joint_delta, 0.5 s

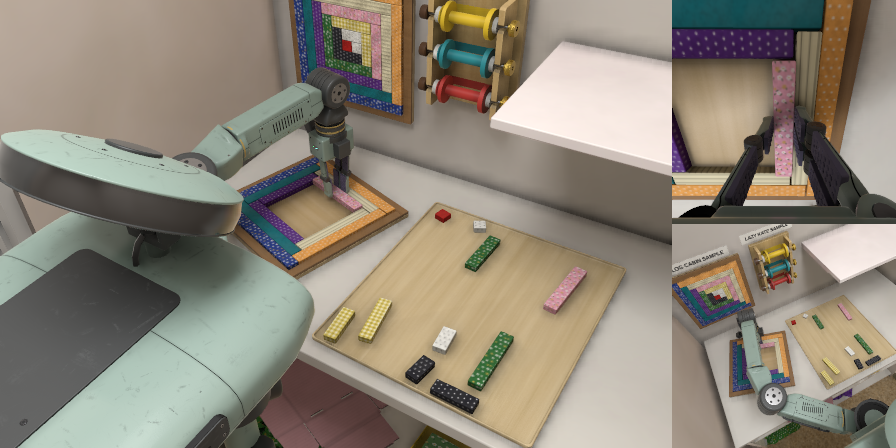R joints -58 108 92 70 72 95 -85, 795 220 42, 0 0 -100, 95 -31 0, 24. Torso joints 496. Base. Camera -198 -526 939, 62 47 -63, 56 -82 -6

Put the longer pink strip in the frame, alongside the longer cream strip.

R501500500498500500501511 B500500500
